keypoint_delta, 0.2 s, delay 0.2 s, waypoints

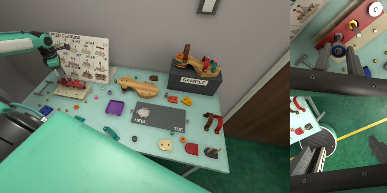R 569 137 130, 0 100 0, 89 0 -46, 110. L -487 531 587, 0 100 1, 42 1 -91, 29. Base. Head 27 52. Camera 659, 0 79 61, 100 0 0

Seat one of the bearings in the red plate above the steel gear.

R500500500 L501558500486499525511500472 B500500500 E496500
